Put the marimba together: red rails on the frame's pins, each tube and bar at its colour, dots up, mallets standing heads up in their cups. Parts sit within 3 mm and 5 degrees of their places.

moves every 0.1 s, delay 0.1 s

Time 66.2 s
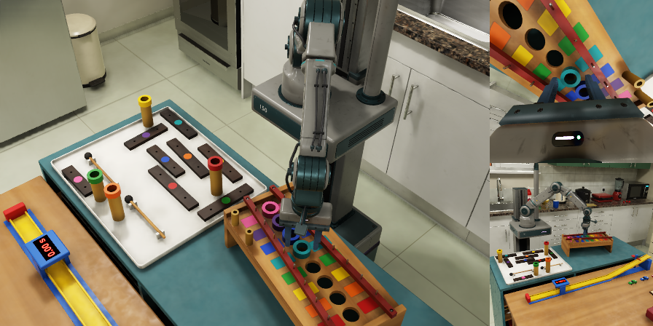C543 R530751456499600499401499514053e540649534

R461473521501499500503
R455482524501498500500
R453488525
R452492525500499500500
R452495525500498499500
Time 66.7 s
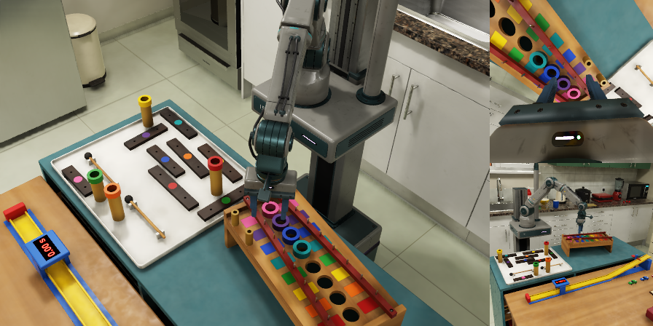C543 R508740468499600499401499512056e530641544

R452498525
R451500525500499500500
R452502526500499500500
R452503526501498500500
R451504525
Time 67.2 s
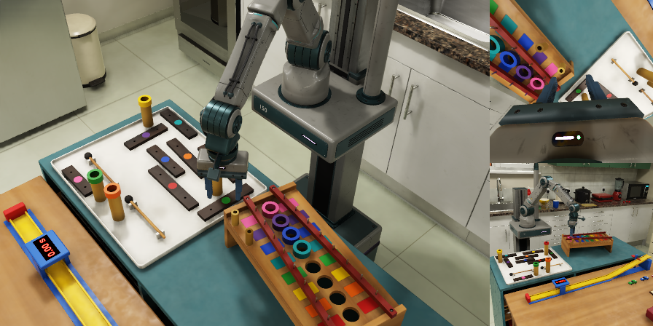C543 R482739482500600499400500509056e518640551

R452505525500498500500
R452506526e480505505
R452507526500499500500
R452508525500498501500
R452509525500498500500
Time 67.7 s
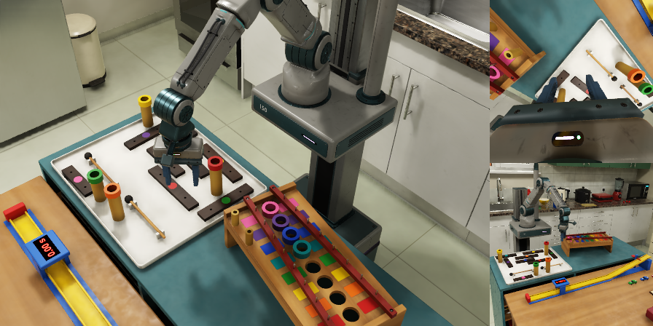C543 R455743495500600500400500506056e506643554

R453509525
R453510524500499500500
R453511524500498501500
R452511525
R452512525500498500500
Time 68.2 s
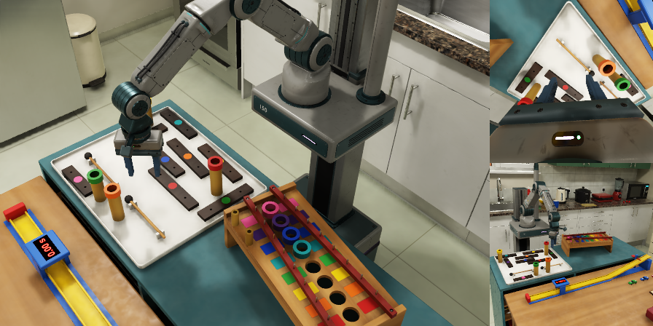C543 R430748509500600500400500503056e490651557

R453513525
R454514524500499500500
R454515524500499500500
R457516522500498501500
R463516520
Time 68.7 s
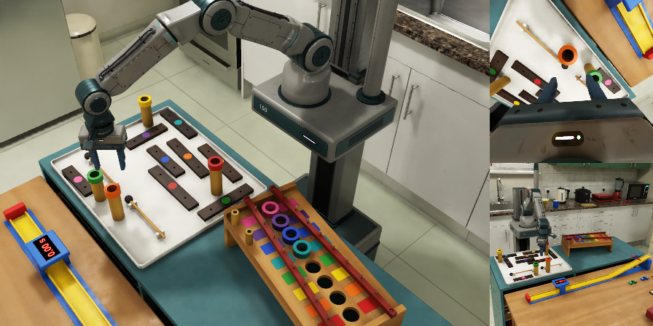C543 R404755522501600500400501500056e474666562

R474514514
R484511508500500500500
R493506503
hold
hold
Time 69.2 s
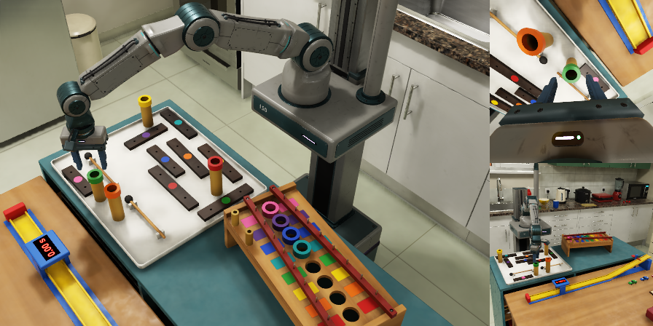C543 R394761528500600500400500499056e469674564

hold
hold
R500507500
R500514499500500501500
R501520499
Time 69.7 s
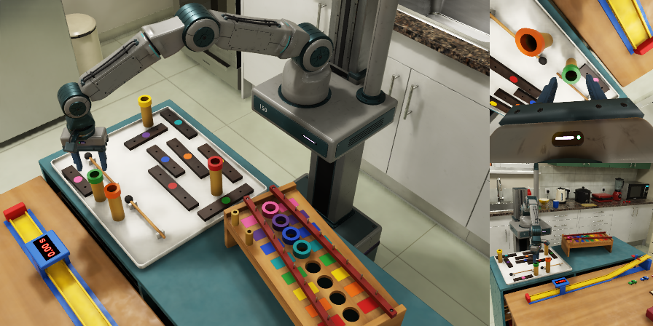C543 R394764527500600500400500499056e468675563

R501521500
R500517500
R499511500
R500505500
hold
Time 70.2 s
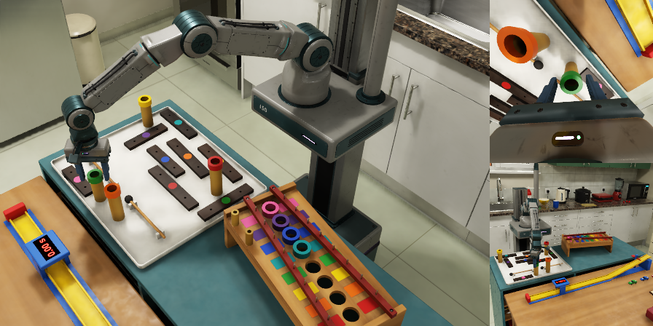C543 R394772527499600500400499499056e467679563

hold
R500500500500500500460
R500500500500500500460
R500500500500500500460
R500500500500500500490
R500500500500500500490
R500500500500500500490
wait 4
R500490500
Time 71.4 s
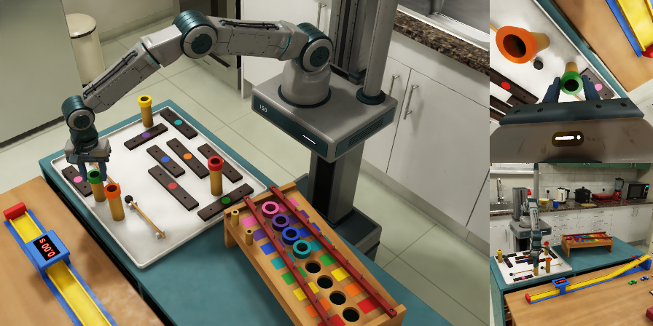C543 R394772527499600500400499499041e467679563

R500478500
R500462500
R501452499
R508448496
R518452490
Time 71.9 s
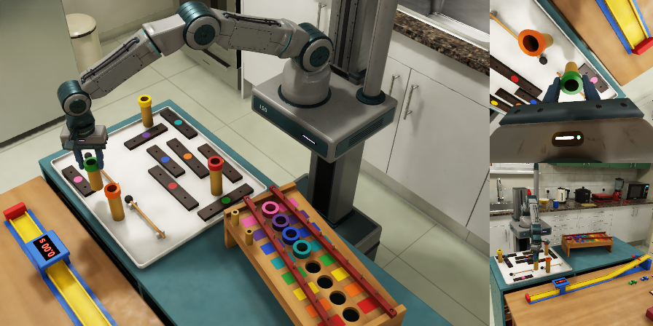C543 R395752527499600500400499499041e472669564

R529459484
R537466479
R542472476
R544477474e532473491
R546481474
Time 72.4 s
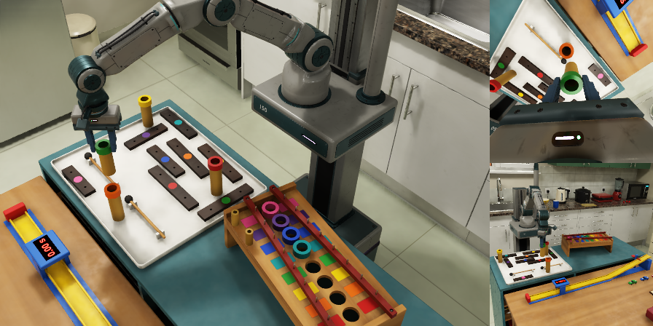C543 R413735517499600500400499499041e487652562

R547483473
R547485473
R547487473
R547489473
R548490473500501500500
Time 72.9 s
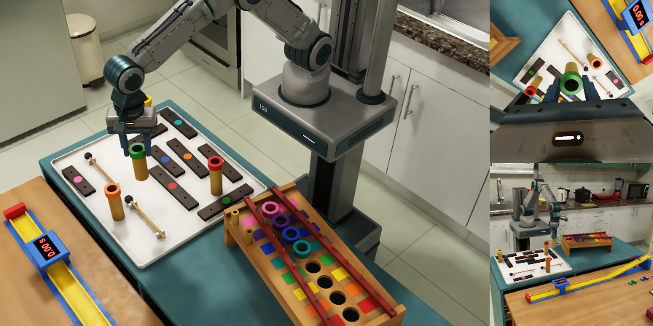C543 R438727502499600500400499499041e502642558

R548491473
R548492472
R548494472
R549495472
R549496473
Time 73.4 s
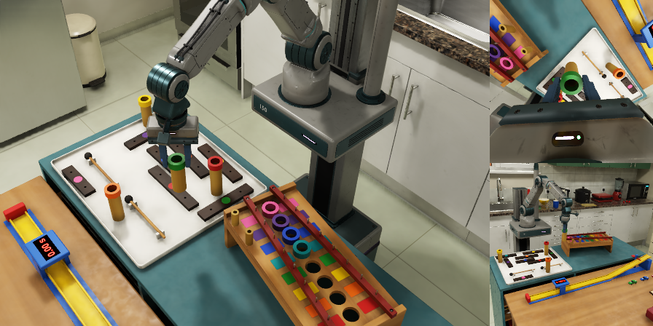C543 R467723485499600500400499500041e514638555

R548496473
R548498472
R549499471
R549501472
R548501472
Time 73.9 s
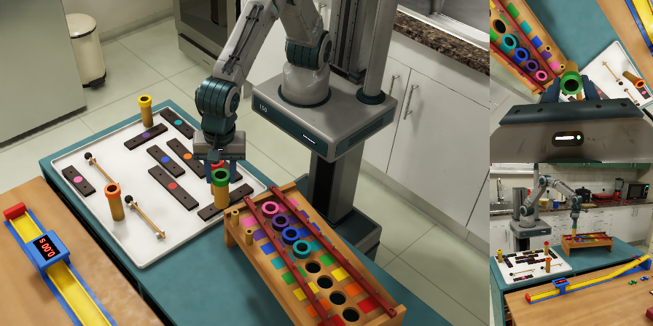C543 R491722472500600500400500500041e524639549

R548502472499501499500
R549504472
R548506473500500500500
R548509473
R547512473
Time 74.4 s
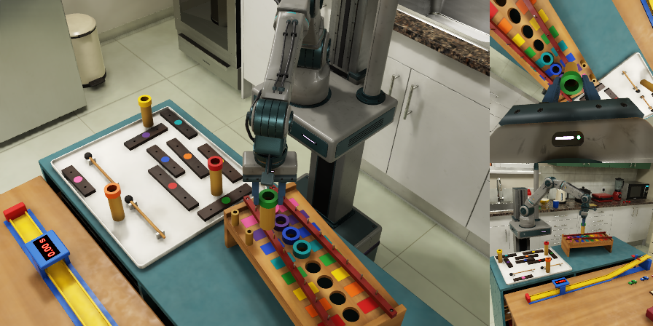C543 R517724457500600500400500501041e533645539

R545516474e522520478
R539522477
R532526482
R518524490499501500500
R506519497
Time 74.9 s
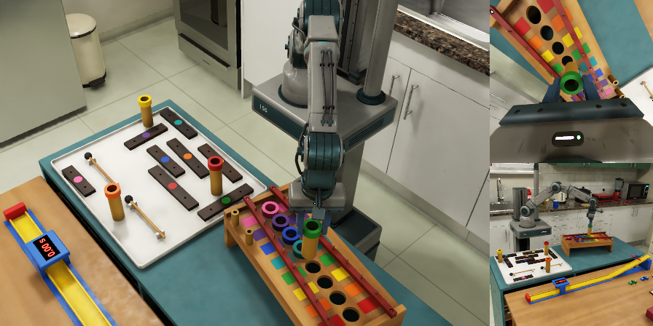C543 R538735444500600500400500501041e542655529

R500511500
hold
hold
hold
hold
R500503501
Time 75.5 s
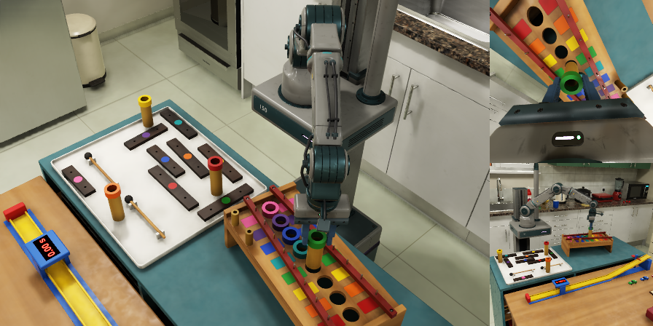C543 R539739444500600499400500501041e542655529

R500507501
R500509501
R500510500
R500514500
R500520500
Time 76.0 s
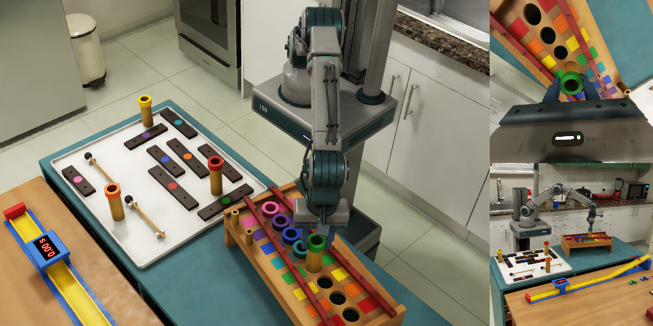C543 R539744444500600499400500501041e542657528

R500526501
R500529500
R500528500
R500524500
R500517501
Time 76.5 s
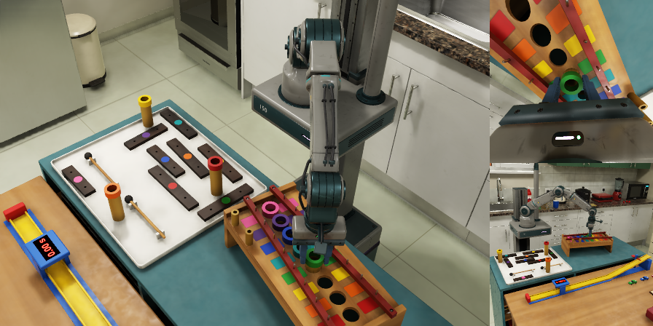C543 R539758444500600500400500502041e542662524

R500511501
hold
R500501500500500500510
R500500500500500500509
R500498500
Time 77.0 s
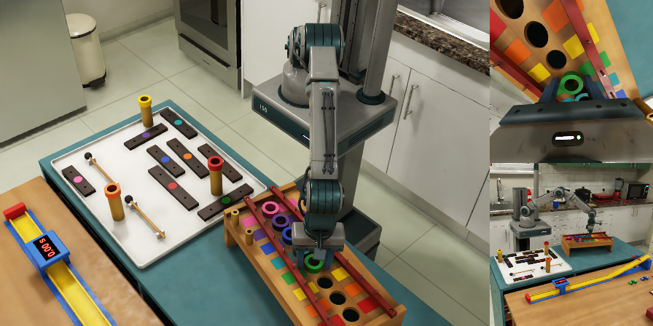C543 R539762444500600499400500502050e542664523

R500490500
R498480502
R492471510
R485468520
R478471531
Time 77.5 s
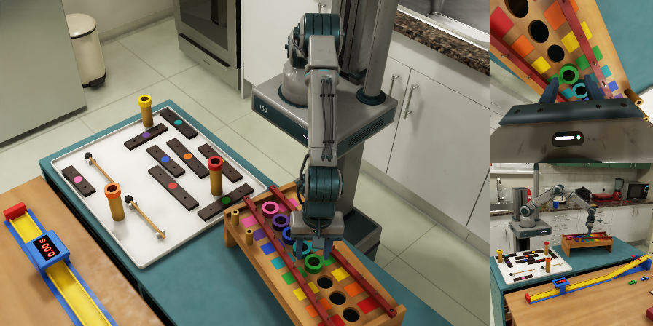C543 R536750448500600499400500501050e540655529

R473478539500500500506
R469484543
R468488544
R468492544501499499500
R469494544
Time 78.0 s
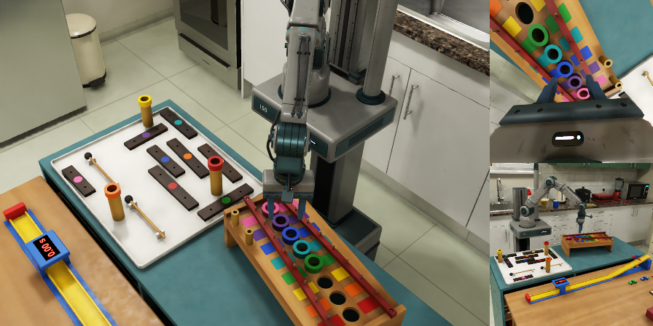C543 R520742471500600499400500501056e533639546

R468496544
R468497545
R468498545
R468499544
R469500544
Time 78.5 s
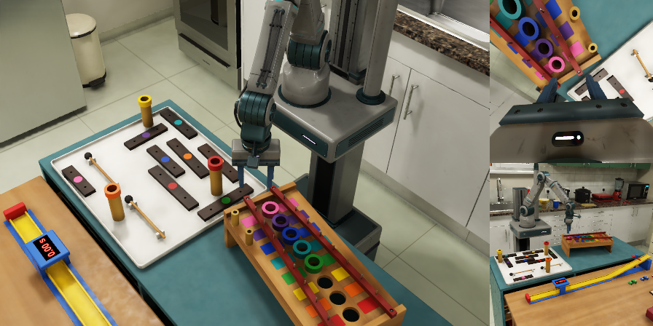C543 R502741495501600499400501501056e528630561

R469501544
R468501545
R468501545
R468502544
R468503544
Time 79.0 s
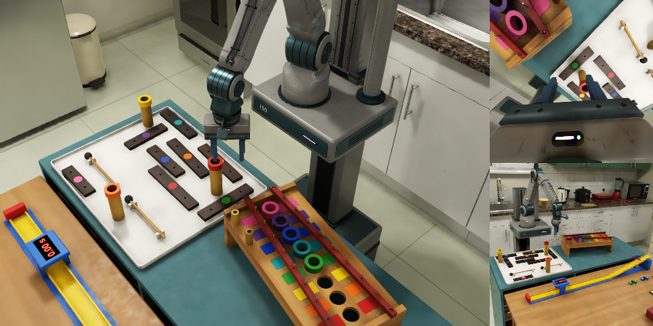C543 R485742519500600499400500501056e524626573

R468503544501499500500
R469504544
R469504544
R468505544e491500509
R468505544500500500500
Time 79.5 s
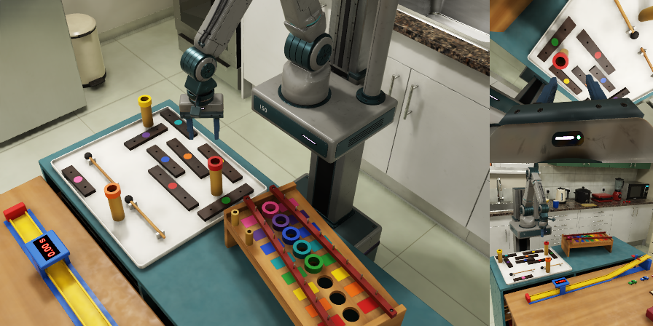C543 R468744543500600500400500500056e519625581

R469505544
R468506544
R468506543
R468507543
R469507544
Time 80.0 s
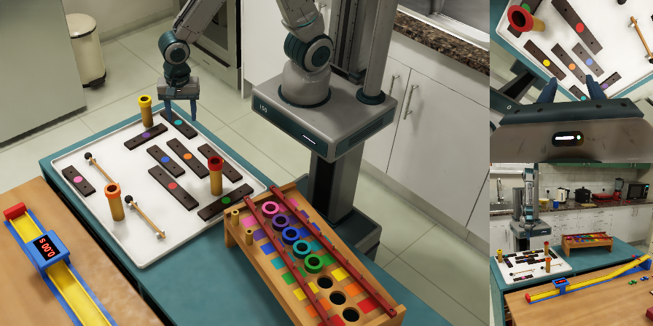C543 R450747567500600500400500499056e510627586

R469507544
R468507543
R468509543500499500500
R469510544
R469510544
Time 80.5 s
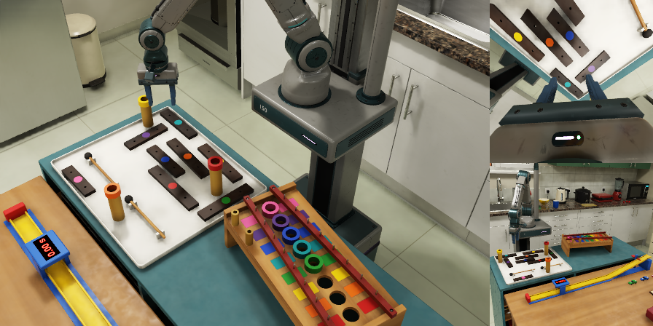C543 R432752593501600500400501499056e497633593

R469510542
R471511539e475516512
R475512535
R482511525
R489509515
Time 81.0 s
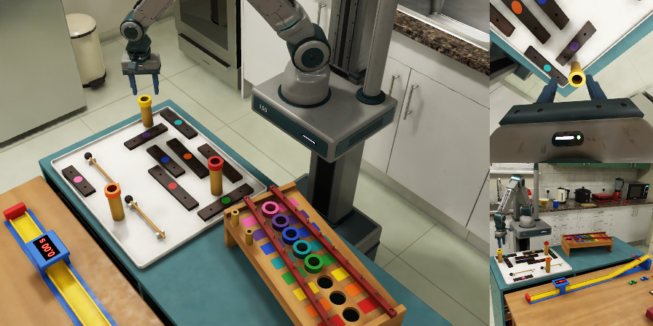C543 R419758611501600500400501499056e484641600

R495505507
R499501502
hold
hold
hold
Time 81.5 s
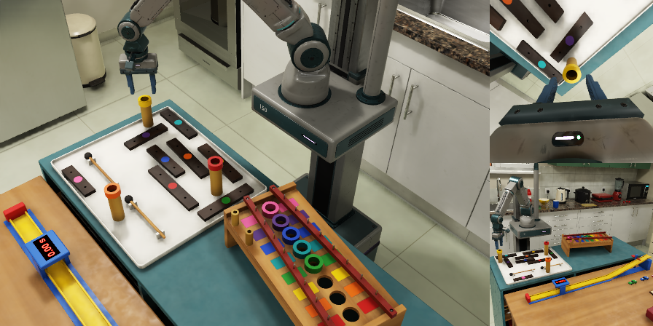C543 R418759612500600500400500499056e483642601

hold
R500507500
R499514500500500501500
R499520500
R500521500
R500517500
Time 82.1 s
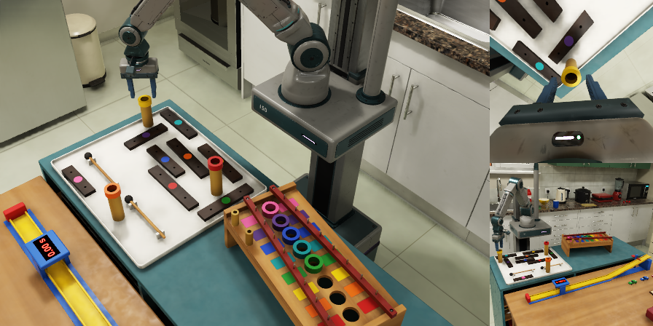C543 R418765612499600500400499499056e479645601

R500511500
R501505500
hold
R500500500
R499500500500500500460
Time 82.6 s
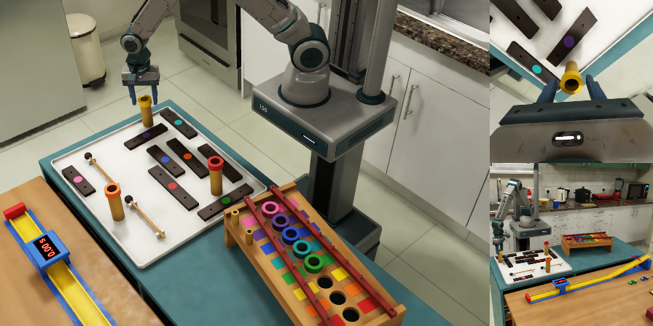C543 R418769612499600500400499499056e478647602

R500500500500500500460
R500500500500500500460
R500500500500500500490
R500500500500500500490
R500500500500500500490
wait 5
R500490500
R502479498
